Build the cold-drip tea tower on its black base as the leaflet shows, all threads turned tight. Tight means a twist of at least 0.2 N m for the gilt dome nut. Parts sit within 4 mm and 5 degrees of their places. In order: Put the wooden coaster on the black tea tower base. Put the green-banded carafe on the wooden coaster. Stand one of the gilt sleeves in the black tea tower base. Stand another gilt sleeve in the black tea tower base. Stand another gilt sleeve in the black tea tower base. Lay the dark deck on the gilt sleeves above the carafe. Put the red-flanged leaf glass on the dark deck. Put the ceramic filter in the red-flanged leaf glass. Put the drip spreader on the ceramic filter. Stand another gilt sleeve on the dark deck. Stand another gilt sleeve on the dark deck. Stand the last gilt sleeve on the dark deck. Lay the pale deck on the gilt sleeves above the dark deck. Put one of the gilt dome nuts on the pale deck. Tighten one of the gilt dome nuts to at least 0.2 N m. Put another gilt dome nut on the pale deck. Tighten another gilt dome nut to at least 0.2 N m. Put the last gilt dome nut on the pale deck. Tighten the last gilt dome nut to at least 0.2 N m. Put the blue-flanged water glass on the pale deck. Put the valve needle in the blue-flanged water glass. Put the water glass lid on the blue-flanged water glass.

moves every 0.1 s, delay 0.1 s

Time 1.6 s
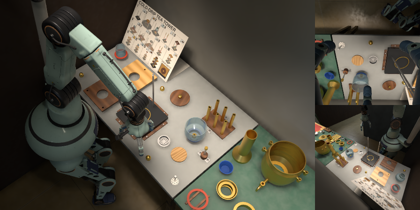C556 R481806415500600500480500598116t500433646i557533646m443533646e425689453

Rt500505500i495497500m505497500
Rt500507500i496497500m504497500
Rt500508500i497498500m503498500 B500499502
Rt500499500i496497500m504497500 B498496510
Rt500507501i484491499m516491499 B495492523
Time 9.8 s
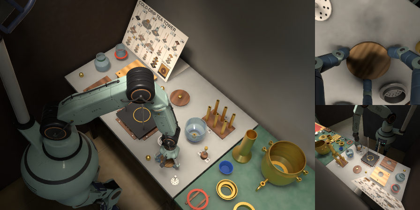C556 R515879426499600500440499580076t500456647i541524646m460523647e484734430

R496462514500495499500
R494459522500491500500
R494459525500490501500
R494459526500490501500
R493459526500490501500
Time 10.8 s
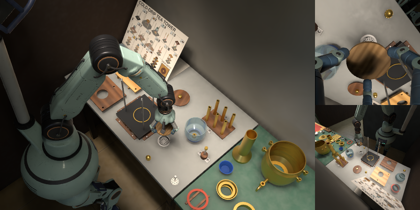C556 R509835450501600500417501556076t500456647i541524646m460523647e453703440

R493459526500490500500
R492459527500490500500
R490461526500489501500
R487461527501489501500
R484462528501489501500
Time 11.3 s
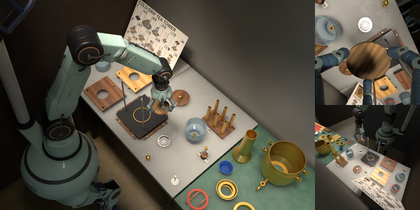C556 R504812465501600499407501538076t500456647i541524646m460523647e438695440

R480466528500488501500
R475472529500486500500m507498499
R470479531500485500500
R466487531500485501500
R465498529500485501500
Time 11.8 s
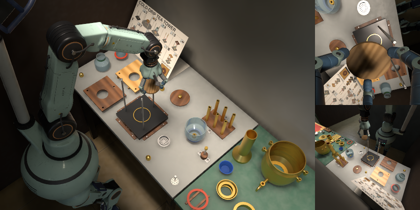C556 R491796481501600499401501513076t500456647i541524646m460524647e426691439

R474518521501489501500
R486537512501494501500
R495547505m506496499
R499550501
R500550500
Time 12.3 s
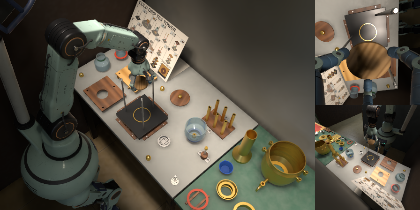C556 R481812489500600499400500499076t500456647i541524646m460524646e432695447

R500549500
R500550499
R501549499
R500549499
R500549500
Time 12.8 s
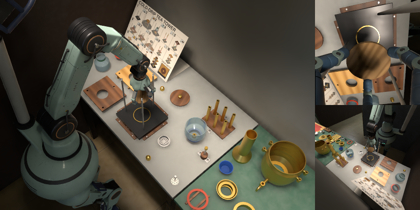C556 R481840489500600499400500499076t500456647i541524646m460523646e446706459

R500550500
R501547500
R500541500
R500533500
R500518500
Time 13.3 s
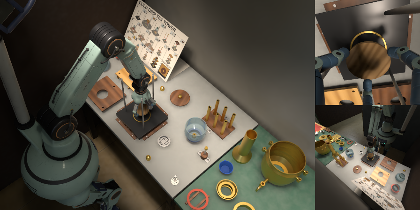C556 R481865489500600500400500499076t500456647i541524646m460523646e458722470

R500506500
hold
hold
R500509499
R500518498
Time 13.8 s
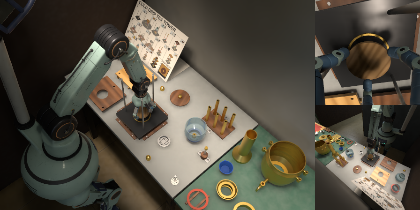C556 R481868489500600500400500499076t500456647i541524646m460523646e459724471

R500516498
R500509499
R500504500
hold
hold
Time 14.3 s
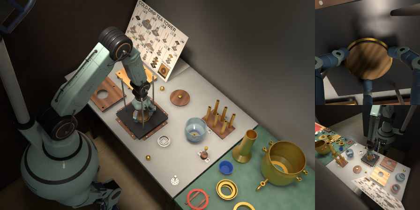C556 R481874489500600500400500499076t500456647i541524646m460523646e461728472

Ri496497500m504497500
R500501500t500501500i499499500m501499500
Rt500499500i501501500m499501500
R500499500t500497500i503502500m497502500
R500494500t500495500i504503500m496502500
R500489500t500494500i503502500m497502500
R500492500i501500500m498501500
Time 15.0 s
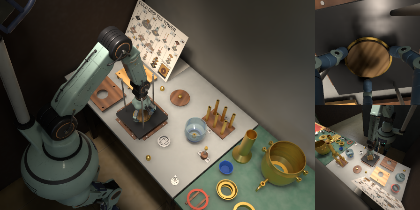C556 R481872489500600500400500499084t500451647i544526647m456525647e460726472

Rt500498500
R500500500
hold
R500497500m500499500
R500484500t500508499i490495499m510494499
R500468500t500503500i497499500m503498500
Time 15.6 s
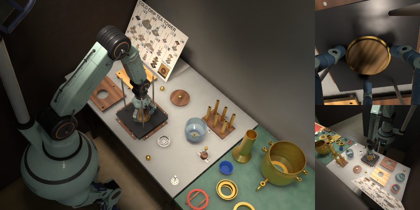C556 R481870489500600500400500499086t500449647i544525647m456525647e459723470

R500452500t500512499i486492498m514492498
R500441500t500498500i502501500m497502500
R500436500
R500435500m493504501
R500436500
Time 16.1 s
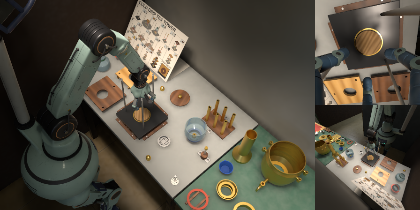C556 R481841489501600500400501499076t500453646i539523646m460523646e443703456

R500435500
R500436500
R500435501
R498441504500498501500
R494449511500496501500
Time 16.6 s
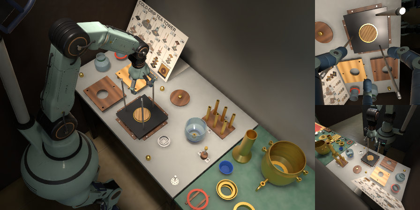C556 R481805489501600500400501499079t500452646i541524646m459524647e426692441

R485471526499491501500
R476493541499487501500
R471512548500485500500
R469523549500484500500
R468529549500485501500
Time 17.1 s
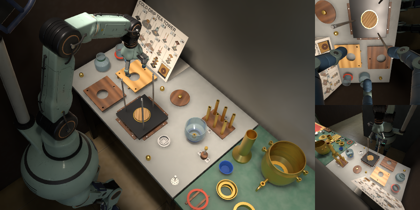C556 R470798507501600500402501478079t500452646i541524646m458524647e425693448

R468532548501486501500
R469532547501486500500
R468532547501487500500
R467532547501488501500
R467532547501488501500
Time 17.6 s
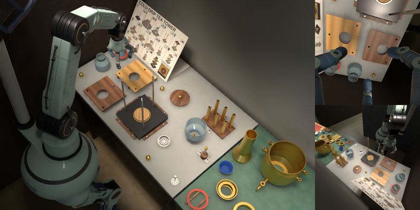C556 R454813530501600499410500456079t500452646i541524646m458524647e427701465

R467533548501489500500
R467532547502489500500
R467532547501489500500
R467532547501489501500
R467532547501489501500
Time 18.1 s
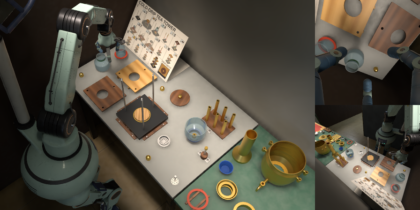C556 R435832558501600499423500436079t500452646i541524646m458524647e422722491

R469531545501490500500
R474526537502492500500
R481519526502494500500
R490510514
hold
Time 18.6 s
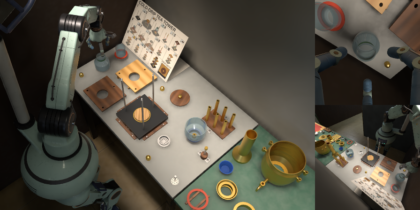C556 R421845577501600499434500425079t500452646i541524646m458524647e416738503

hold
hold
R499517499t500505500i496498500m504498500
R497534498500499501500
R498539499t500505500i496498500m504498500
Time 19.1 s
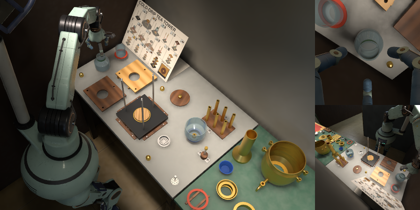C556 R421850577500600500434500425076t500454646i540523646m460523647e416742505

R500534500500500500500t500505500i496498500m504498500
R500521500t500505500i496498500m504497500
Rt500505500i496498500m504497500
Rt500505500i496498500m504497500
Rt500504500i496498500m505498500
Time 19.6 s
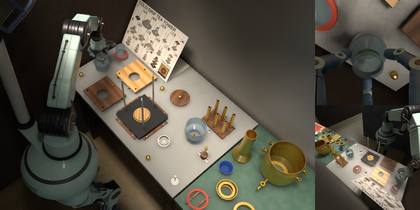C556 R420862577500600500434500425063t500461646i534520646m465520647e416748508

Rt500504500i496498500m505498500
Rt500504500i496497500m505498500
Rt500504500i496497500m504497500
Rt500504500i496498500m504497500
Rt500504500i496498500m504497500
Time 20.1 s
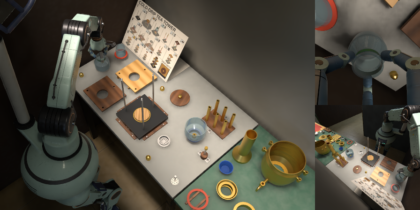C556 R420862577500600500434500425050t500467646i529517646m472516647e416748508

Rt500499500i501500500m505497500
Rt500505498i493496498m508496497
Rt500516494i480488491m520488490
Rt500527488i468482482m531482481
Rt500528487i466481480m532482480
R501497499i467481481
R502485497500501500500t500527488
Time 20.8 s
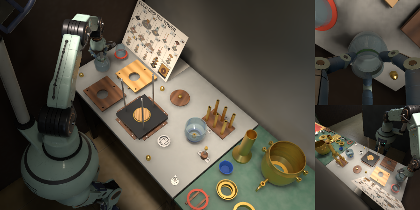C556 R420862577500600500434500425044t500470645i527516646m475514646e416748507

R506471493
R515463483500504500500
R525461471500507500500
R531462462500509500500
R533465459499511500500
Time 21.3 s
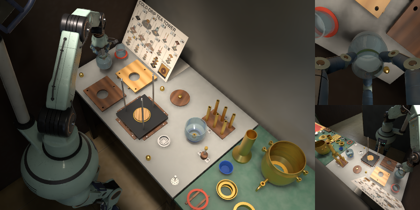C556 R428845568500600501428501430044t500470645i527516646m475515646e421728496

R533466457499512500500
R533466457499512500500
R533466457499511500500
R533467457499511500500
R533467457499512500500
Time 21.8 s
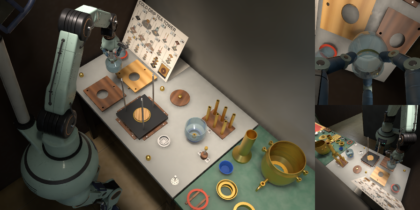C556 R446827544500600501415500447044t500470645i527516646m475515646e427709476

R534466456499512500500
R534466456499512500500
R534466456499512500500
R533467457499512500500
R533467456498512500500
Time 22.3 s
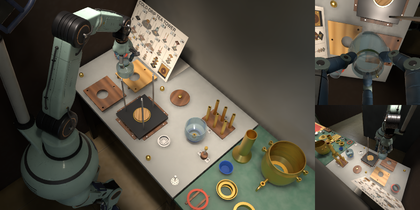C556 R464809520499600501405500468044t500470645i527516646m475515646e428697455

R532468454498512500500
R529473452499513500500
R524484451499513499500
R518499454499512499500
R511523470499508500500
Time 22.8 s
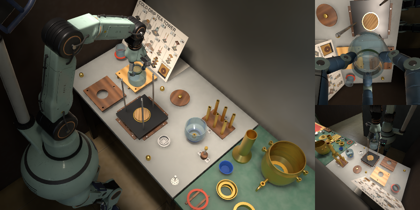C556 R479796494500600501400500491044t500470645i527516646m475515646e424691441

R505544487499504500500
R502557497
R501562500i468479481
R500562500
R500563500
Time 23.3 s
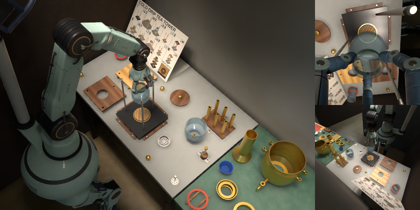C556 R481823489499600500400499497044t500470645i527516646m475515646e438699451

R500559500
R500553500
R500539500
R499526500
R499513500
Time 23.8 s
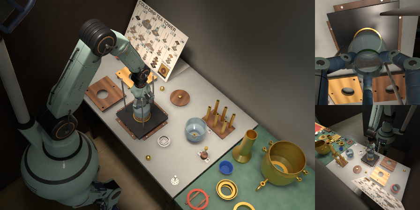C556 R481850489499600500400499497044t500470645i527515646m475515646e451712463

hold
hold
hold
R501501500
R501502500
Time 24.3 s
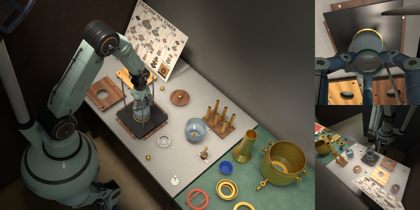C556 R481853489500600500400500497044t500470645i527515646m475515646e451712464

R501502500
R500502500
hold
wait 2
R500500500t500514496i482489493m517490493
Rt500499500i499500500m501500500
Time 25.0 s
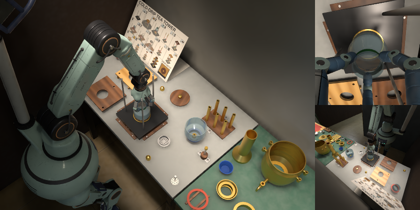C556 R481854489500600500400500497044t500470646i527515646m475515646e452713464

R500500500t500498500i502501500m498501500
Rt500496500i503502500m497502500
Rt500490500i509505500m490506500
Rt500488500i510506500m488507500
Rt500492500i507504500m491505500
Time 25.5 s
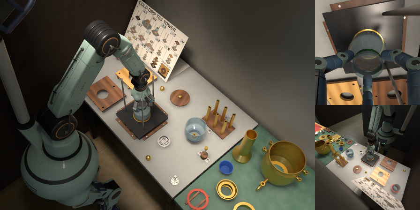C556 R481854489500600500400500497063t500460646i535520646m467519646e452713464

Rm496502500
hold
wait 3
R500491500
R500474500
R500456500
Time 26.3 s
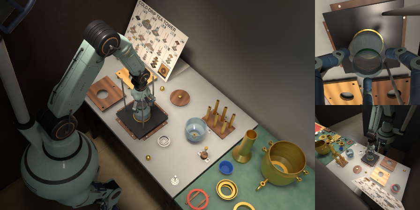C556 R481851489500600500400500497070t500457646i538522646m463522646e449710462

R500443499
R500436499
R500433500
R500433501
R500433500
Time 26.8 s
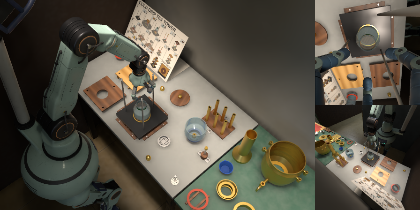C556 R481818489500600501400500497070t500457646i538522646m463522646e431694446

R501441500
R501454500
R501470500
R500488500
R500498501
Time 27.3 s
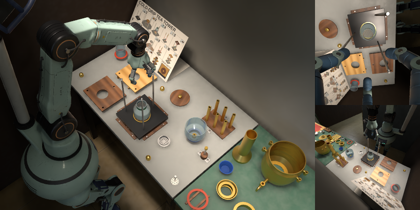C556 R481793488500600500400500497070t500457646i538522646m463522646e422690438

hold
hold
B504498500
B514492499
B527484499
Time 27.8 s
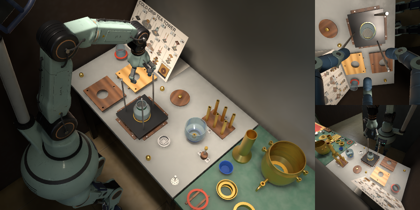C556 R481793489500600500400500497070t500457646i538522646m463522646e425690439

R505501501 B538478498
B543475498
B540477498
B531482499
B517490499
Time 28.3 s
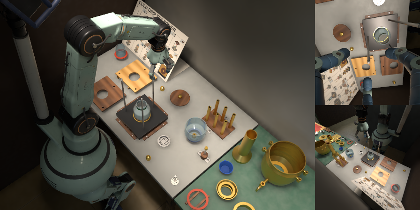C556 R506793495500600500400500498070t500457646i538522646m463522646e448690445

hold
hold
hold
hold
hold
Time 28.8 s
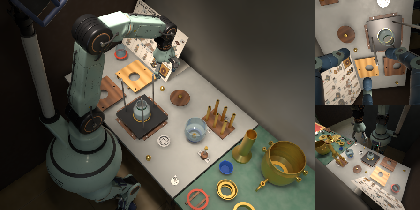C556 R508793495500600500400500498070t500457646i538522646m463522646e449690446

hold
hold
R510509498500511500500t500505500i495497500m505497500
R523519496500523500500t500511500i490494500m510494500
R534529494500533500500t500511500m510494500
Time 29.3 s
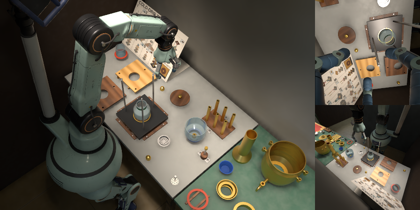C556 R511795495500600500400500509066t500459646i536521646m464520646e453692448

R541534492500540500500t500501500i499500500m501499500
R544537491500544500500t500507498i490495497m510494497
R545537491500545499500t500504500i497498500m503498500
R546537490500545499500t500503501i497498501
R546538490500544499500t500500501i499499501m502500501
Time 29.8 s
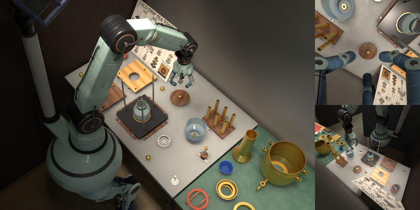C556 R534814490499600500436500577042t500470645i525515645m475514645e475703456

R545538490500544499500t500511496i485491494m516491494
R545537490500543499500t500501500i499500500m501500500
R545537491500543499500m497502501
R543535492500540499500m491505503
R535528493500532499500
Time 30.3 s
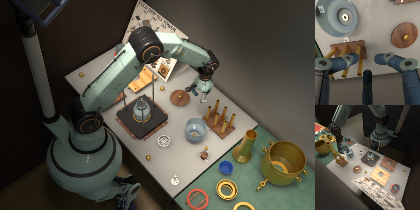C556 R559834485499600500512500599038t500472646i523514646m478513646e496722459

R524520495500523499500
R512510497500512499500
R504503499501504499500
hold
hold
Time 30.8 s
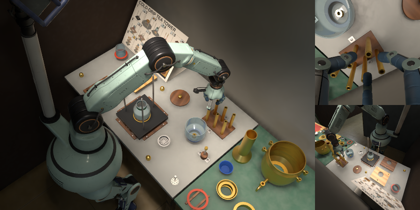C556 R568842483500600500540500591042t500471646i525515646m475515646e502728459

R499523501t500505500i496497500m505497500
R498546502t500511500i491494500m510494500
R499553502499500500500t500511500i490494500m510494500
R500546501t500512500i490494500m510494500
R499527500t500502499i498499499m503498499
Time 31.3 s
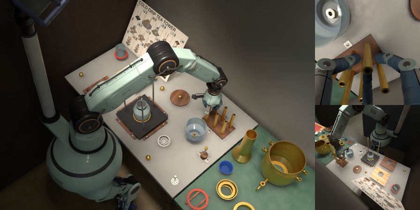C556 R567860484499600499540501592023t500481646i517510647m483510647e508740462

R499509499t500508497i490494495m511494495
Rt500502499i498499499m503499499
Rt500509497i489494495m511494495
Rt500515493i482490490m517490489
Rt500518490i478487485m522487485
